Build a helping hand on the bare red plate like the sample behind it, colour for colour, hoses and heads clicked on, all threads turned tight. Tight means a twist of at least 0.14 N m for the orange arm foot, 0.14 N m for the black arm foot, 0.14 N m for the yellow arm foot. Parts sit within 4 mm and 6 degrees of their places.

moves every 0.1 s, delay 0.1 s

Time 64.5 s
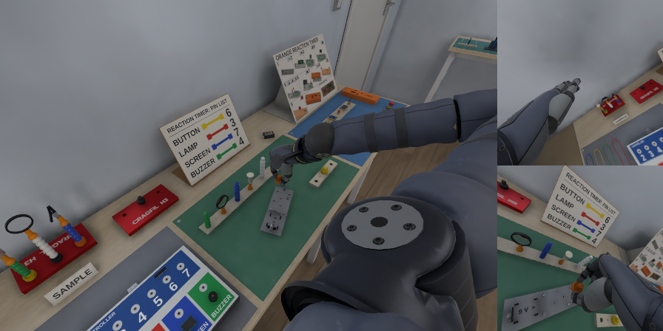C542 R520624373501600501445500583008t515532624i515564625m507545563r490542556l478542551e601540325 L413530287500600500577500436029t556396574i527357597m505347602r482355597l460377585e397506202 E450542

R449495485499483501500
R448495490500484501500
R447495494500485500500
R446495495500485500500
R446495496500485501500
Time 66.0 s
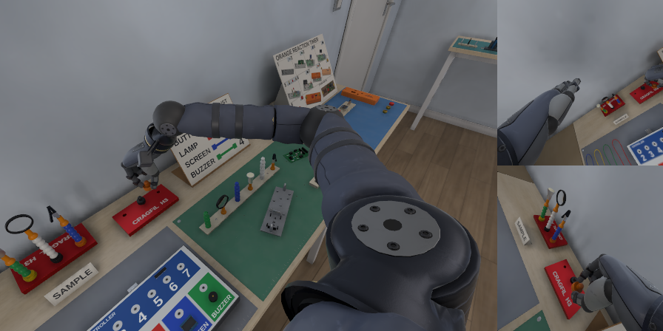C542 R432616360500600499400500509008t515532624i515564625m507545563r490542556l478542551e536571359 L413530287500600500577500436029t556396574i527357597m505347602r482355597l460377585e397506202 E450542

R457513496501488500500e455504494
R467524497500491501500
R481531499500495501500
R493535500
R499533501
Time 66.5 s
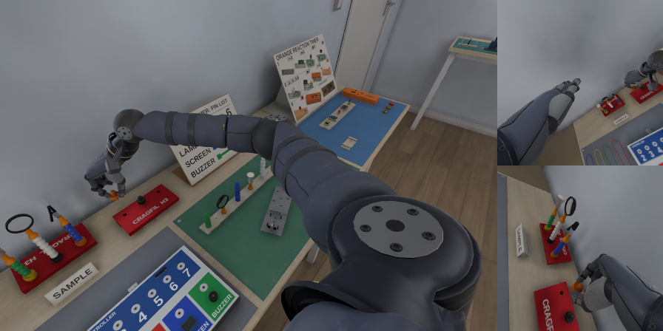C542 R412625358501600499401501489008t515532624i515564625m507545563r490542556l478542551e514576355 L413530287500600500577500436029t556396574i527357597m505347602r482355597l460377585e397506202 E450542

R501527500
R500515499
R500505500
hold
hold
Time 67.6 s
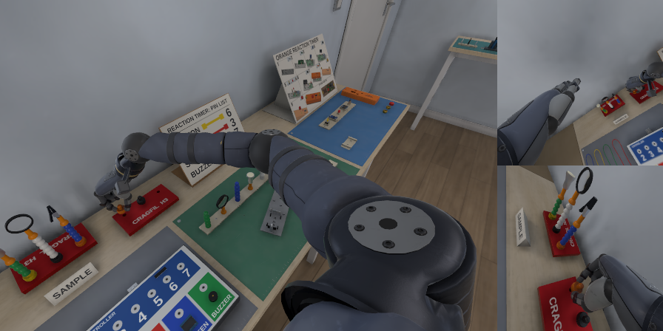C542 R411638358500600500401500490008t515532624i515564625m507545563r490542556l478542551e513582353 L413530287500600500577500436029t556396574i527357597m505347602r482355597l460377585e397506202 E450542

R500508500
R500506500
R500504500
R500504500500501500500
R500503500500510500500
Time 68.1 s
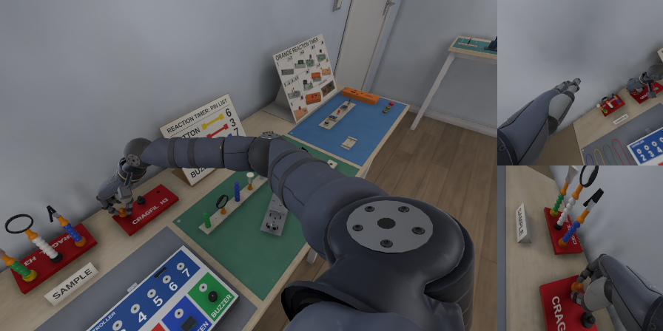C542 R411642358500600500401500490008t515532624i515564625m507545563r490543556l478542551e513584352 L413530287500600500577500436029t556396574i527357597m505347602r482355597l460377585e397506202 E450542

R499503500500522499500
R499503500500532499500e502509497
R499503500500539499500e499522490
R499503500500543500500
R500503500501545500500
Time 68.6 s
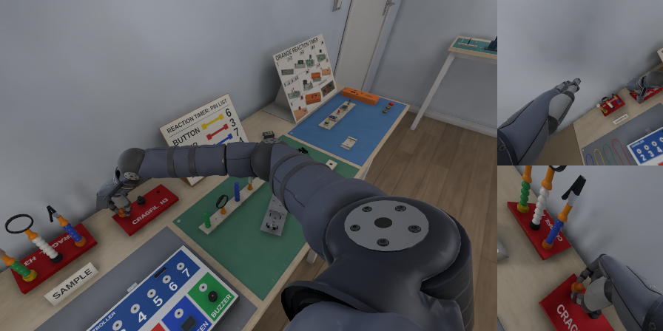C542 R411642358501600499406501534008t515532624i515564625m507545563r490543556l478542551e514588351 L413530287500600500577500436029t556396574i527357597m505347602r482355597l460377585e396506202 E450542

R500503500501540500500
R500504500501532500500
R500504500500519499500
R500504500500507499500
hold
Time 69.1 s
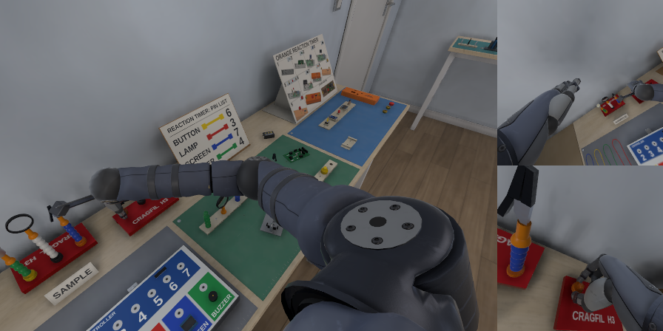C542 R411642358500600500444500583008t514532624i515564625m507545563r490543556l478542551e506594345 L413530287500600500577500436029t556396574i527357597m505347602r482355597l460377585e397506202 E450542

hold
Rt505521492
hold
Rt504518494i502483495
Rt501508498i501493498
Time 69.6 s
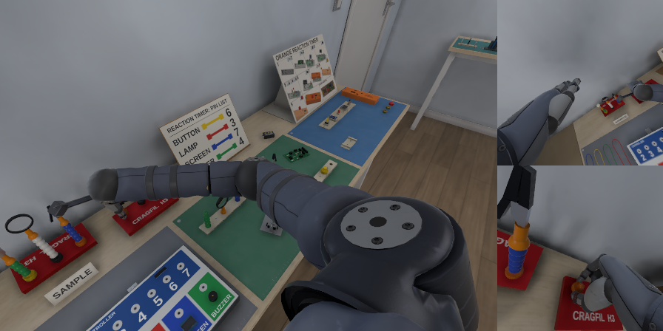C542 R411642358500600500445500583008t515532624i515564625m507545563r490543556l478542551e506594345 L413530287500600500577500436029t556396574i527357597m505347602r482355597l460377585e397506202 E450542

R501503500500499500500t499500500i500501500
R501503501500498500500t499498500i500502500
Rt500497500i500503500
R501490501500499499500t500496500i500503500
R503473501t500489500i500508500m500499504r500499504l500499503
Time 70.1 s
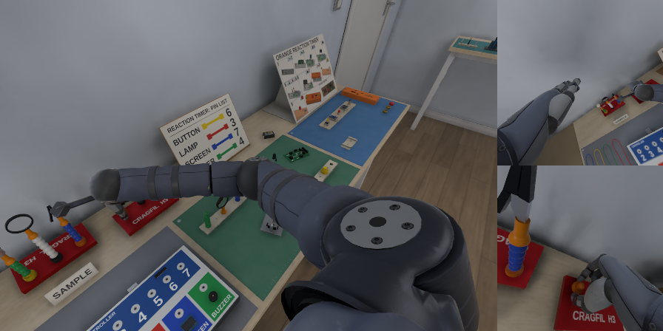C542 R411642358500600500443500582012t514529624i515567625m507545563r490543556l478542551e507594344 L413530287500600500577500436029t556396574i527357597m505347602r482355597l460377585e397506202 E450542

R516470508500503500500t501491500i500505500m500500506r500499503
R534478516500507500500t501495500m500500506r500498507l501498506
R545486521499509500500i500501500m500500506r500499504l500499503e537491515
R548491523499510500500m500499505l500500503
R549493524500510500500r500500502l500500502
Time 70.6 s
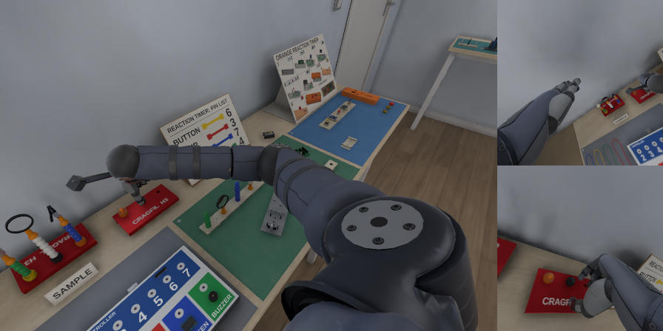C542 R426630365500600500452500588023t515520624i515573625m507544571r490541562l478540556e517589350 L413530287500600500577500436029t556396574i527357597m505347602r482355597l460377585e397506202 E450542

R548493523500509500500
R548493523500509500500r500500502
R549493524500510499500r500500502l501500501
R549493523500510499500e539484503
R548493523500510500500m499500501
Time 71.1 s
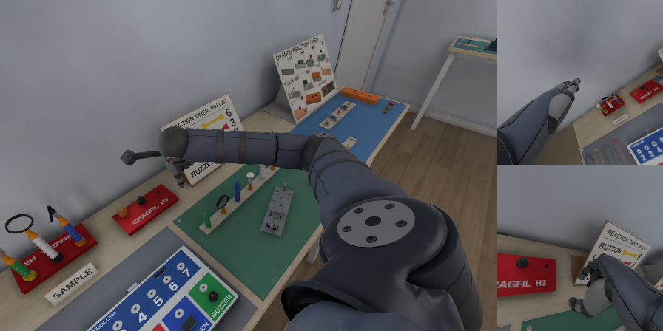C542 R453626379500600500469500595023t515520624i515574625m507543573r490541565l479540559e540585354 L413530287500600500577500436029t556396574i527357597m505347602r482355597l460377585e397506202 E450542

R549493522500510500500l500499501
R550493520500509499500
R551493517499509499500
R552493515499509500500
R552493512500509500500
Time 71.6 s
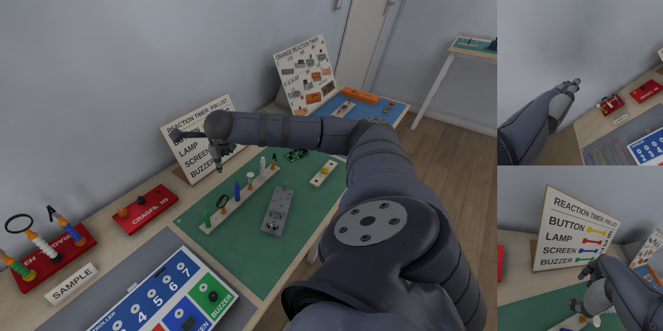C542 R481622390500600500487500599023t515520624i515574625m506543574r490541566l479539560e563574353 L413529287500600500577500436029t556396574i527357597m505347602r482355597l460377585e397506202 E450542

R553494510500508500500
R553494509500508500500
R553494508500508500500
R553494507500508499500
R554494507500508499500
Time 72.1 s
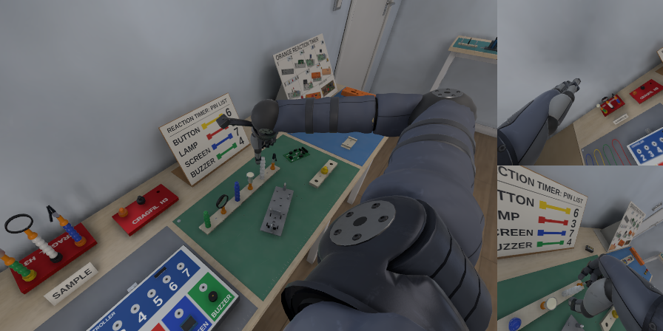C542 R511619396500600500503500600023t515520624i515574625m506543574r490541566l479539560e583556345 L413529287500600500577500436029t556396574i527357597m505347602r482355597l460377585e397506202 E450542

R554494508500508500500
R554494508500508500500e517468477
R553494508500508500500e515473477
R553494507500508500500e512476478
R553495507500508500500
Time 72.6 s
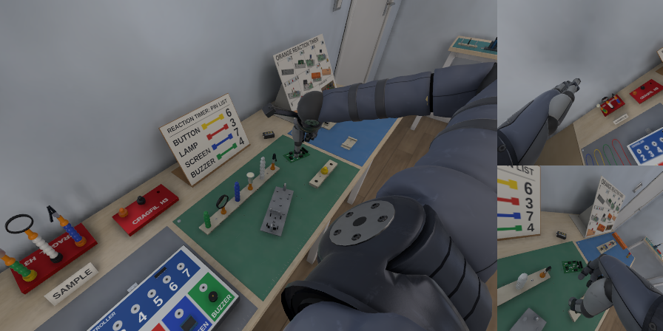C542 R541616401500600500518500598023t515520624i515574625m506543574r490541566l479539560e594536332 L413530287500600500577500436029t556396574i527357597m505347602r482355597l460377585e397506202 E450542

R552498507500508500500
R546509507500507499500
R537521505500506499500
R523530504
R510535502500501500500
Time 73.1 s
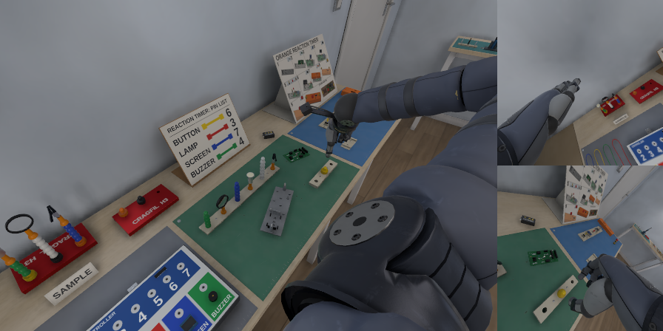C542 R565621404500600500531500595023t515520624i515574625m506543574r490541566l479539560e598529325 L413530287500600500577500436029t556396574i527357597m505347602r482355597l460377585e397506202 E450542

R503534500
R500529500
R500517499
R500506499
hold
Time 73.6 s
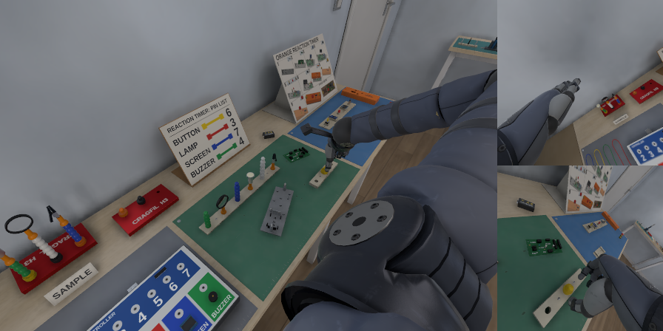C542 R567636404500600500531500595023t515520624i515574625m506543574r490541566l479539560e596536330 L413530287500600500577500436029t556396574i527357597m505347602r482355597l460377585e397506202 E450542

hold
hold
R499506501t500503500i500498500
R497512502t500505500i500496500
R498515502t500505500
R499515501t500504500i500496500
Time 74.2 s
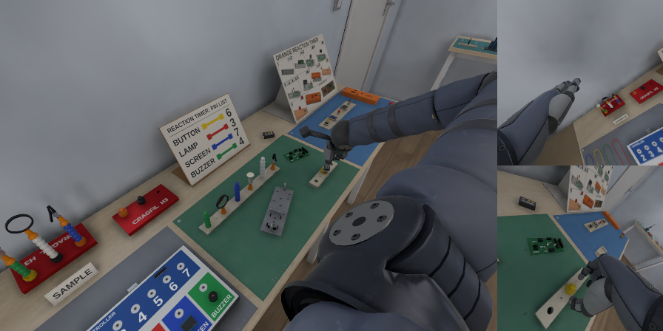C542 R566638405500600500531500595020t515523624i515572625m506543574r490541566l479539560e595538332 L413530287500600500577500436029t556396574i527357597m505347602r482355597l460377585e397506202 E450542

R500512500t500504500i500496500
R500508499t500504500i500496500
R500504499t500504500i500496500
Rt500504500i500496500
Rt500504500i500496500
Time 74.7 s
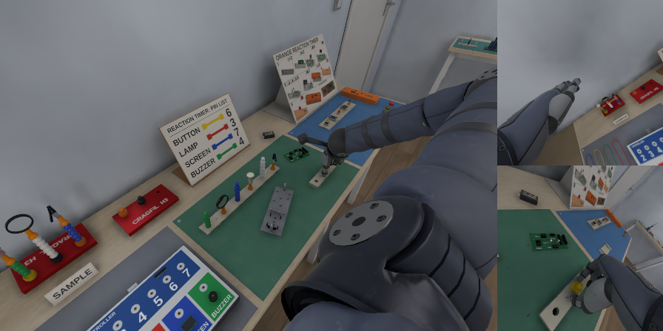C542 R566643405500600500531500595012t515528624i516567625m506543574r490541566l479539560e594541334 L413530287500600500577500436029t556396574i527357597m505347602r482355597l460377585e397506202 E450542

R501502501t500505500i500495500
Rt500504499i500497499
R501500500t501512496i501490497m500500498r500500498l500500498
R501487500t502520493i502483494m501500497r500500497l501500497
R500472500t502521493i503480493
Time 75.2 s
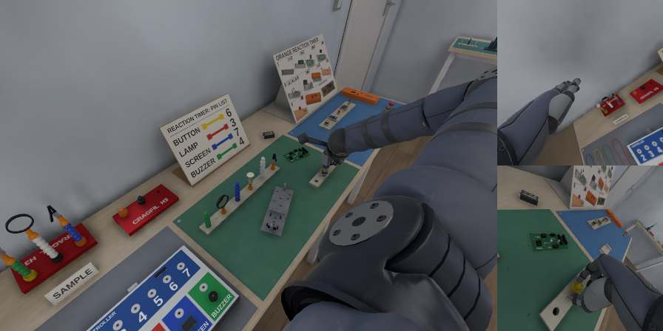C542 R566643405500600500531500595009t515530624i516565625m506543574r490541565l479539559e594541334 L413530287500600500577500436029t556396574i527357597m505347602r482355597l460377585e397506202 E450542

R499461499i503479493m500500497r500500497l501501497
R496457498500499500500t502520493m500500497r500500497
R487460495500496500500m500500497l500500498
R477466492500493500500m500500497r500500497l500500498
R466478488500489500500
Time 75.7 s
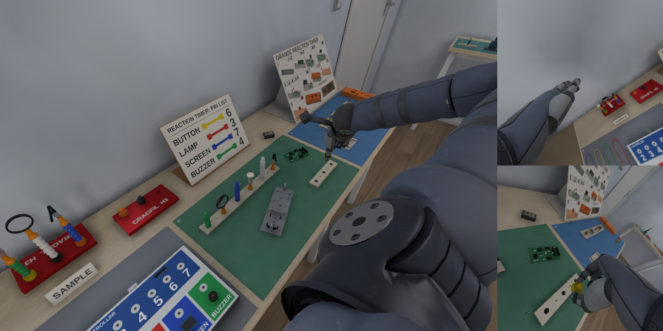C542 R563624404500600500529500596007t515531624i515564625m507543569r490541561l479540555e597531327 L413530287500600500577500436029t556396574i527357597m505347602r482355597l460377585e397506202 E450542

R457490484499486500500m500500497r500501497l500501498
R452498482499484500500
R451502482500484500500m500500497l500501498 L500502501
R451504482500484501500r499501499 L504514504500501500500
R451504482500484501500 L509528508501503500500
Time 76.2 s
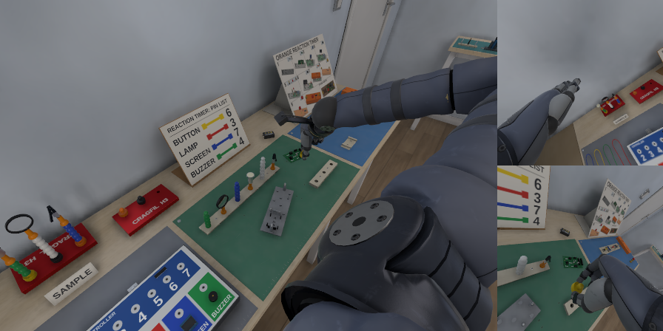C542 R540618395501600500503500600007t515531624i515564625m507544565r491541557l479541552e596531328 L413530287500600500577500436029t556396574i527357597m505347602r482355597l460377585e397506202 E450542

R451503483500484500500m500501499r499501499l500501499 L512540511501504501500
R451503484500484500500 L513546512501505501500
R450503486500485500500 L514549513501505500500e494515512
R449503489499486500500 L514549513501505500500
R449503491499486501500 L515548513501505501500
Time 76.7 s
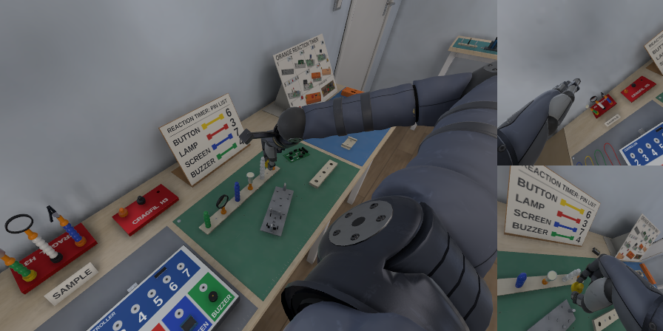C542 R513620386501600500473500596008t515531624i515564625m507544563r490542556l478542551e591543337 L419552293499600502572502431030t556396574i527357597m505347602r482355597l460377585e393513207 E450542

R449503494500486501500 L515548513501505501500
R448502496500487500500 L514549513501505500500
R447502498500488500500e466537520 L514549513501505500500e498520521
R448502498500488501500e463533517 L514549513502505501500e500520522
R448502498501488501500e461530514 L514548512502505501500e502524523
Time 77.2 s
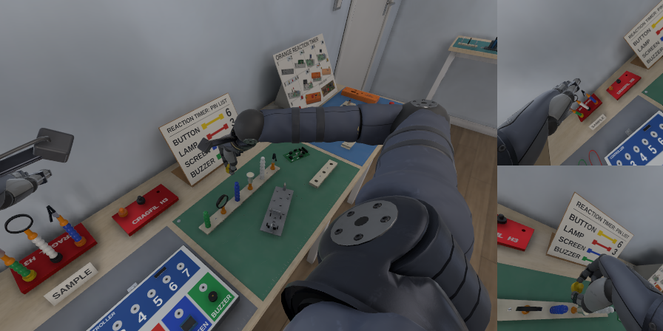C542 R481621382501600499447501585008t515531624i515564625m507544563r490542556l478542551e572568350 L428582301498600503564504423030t556396574i527357597m505347602r482355597l460377585e391527221 E450542

R449503498501488500500 L515548512501505501500e503526524
R448502499500488500500 L514548513501505501500e505526524
R448502499500488501500 L514549513502504501500e505529523
R448502499500488501500 L514548513502504500500e507530522
R450503499500488500500 L514548512501505500500e509531521
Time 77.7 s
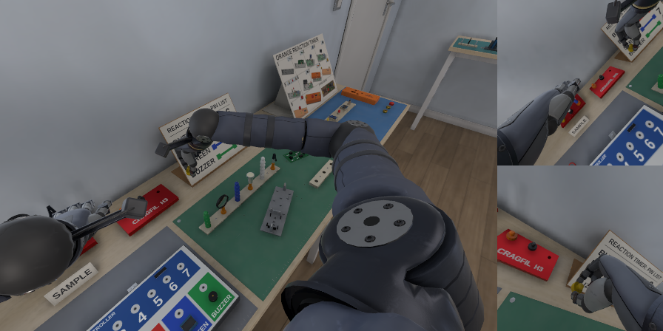C542 R455623381500600500430501572008t515531624i515564625m507544563r490542556l478542551e552578355 L435606308496600506557507418030t556396574i527357597m505347602r482355597l460377585e393539232 E450542

R452507498501488500500 L514548513501505501500e509533519
R459515498501490501500 L514547513502505501500e510533518
R469523499500493501500e484503497 L514545512502505501500e512531516
R484526500e485510495 L512537509501504501500e510525513
R495525500500499500500 L508527506e507520507
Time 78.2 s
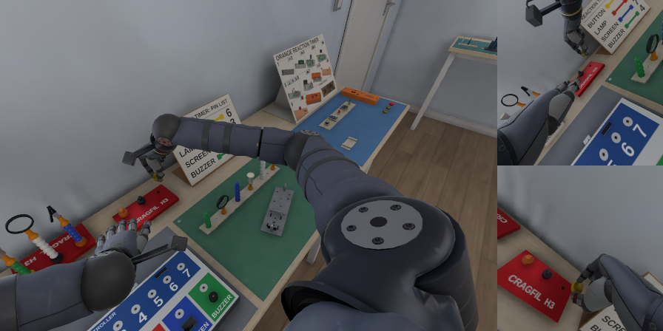C542 R431629380500600500417500556008t515531624i515564625m507544563r490542556l478542551e531583355 L443633315496600508549509413030t556396574i527357597m505347602r482355597l460377585e399556242 E450542

R500515500 L504513504501501500500e505511504
L501504501
R501500499
hold
hold
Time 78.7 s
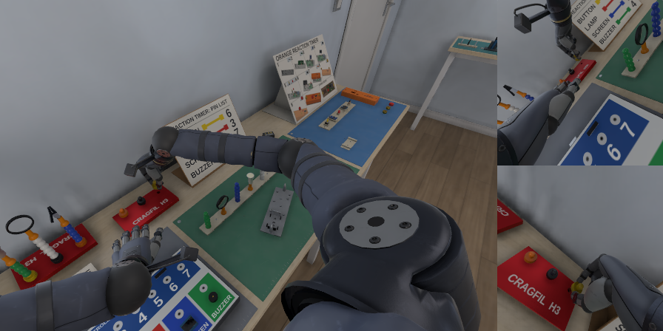C542 R429637380500600500417501556008t515531624i515564625m507544563r490542556l478542551e529588353 L445641317495599509547510412030t556396574i527357597m505347602r482355597l460377585e401562245 E450542

hold
hold
R499505500 L495506509
R498510500 L490513519
R498511501 L488518525
R499510501 L487519526
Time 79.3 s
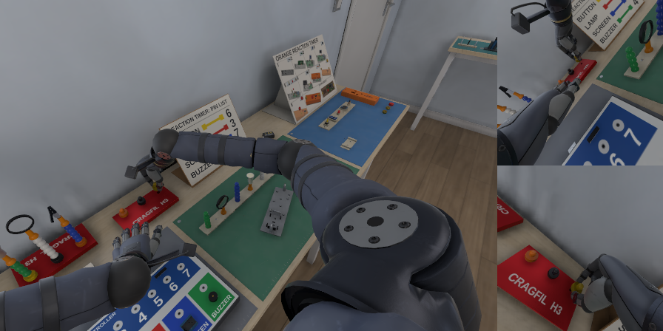C542 R429639380500600500417500556008t515531624i515564625m507544563r490542556l478542551e529588353 L443643322495599509547510412030t556396574i527357597m505347602r482355597l460377585e402564246 E450542

R500508499 L490518520
R501506499 L493516512e505521500
R500504500 L496515505
R500504500500502500500 L498515500
R500504500500511500500 L499517497m499501501
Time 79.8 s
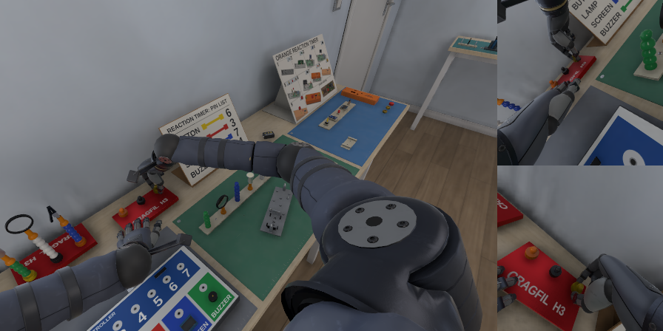C542 R429642381500600500417500556008t515531624i515563625m507544563r490542556l478542551e528590352 L438652331495599509547510412030t556396574i527357597m505346601r482355597l460377585e405573247 E450542

R500503500500522499500 L499520495r500501501
R500503500500534499500 L498522495m499505507r501503504
R500504500500542499500 L498522495m499508510
R500504501499546499500 L497519496m499509513r500506509
R500504501499545499500e463506488 Li499503504r500508511
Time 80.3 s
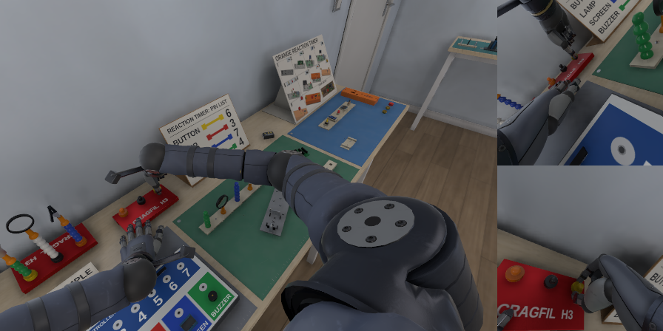C542 R428642381500600501452499588007t514532624i515564625m507544563r490542556l478542551e521594350 L438658331492599515546517413035t556396574i527354593m505338590r482349589l460377585e405579246 E450542

R500504501500538499500e466502489 Li499504505m499511515r500510513
R500504501500529499500 Li499504505m498511515r500511513
R500504501500517499500 Li499505505m498513517r500511513
L498515496m498514517r500511513
Li499505505m498514517r500512514
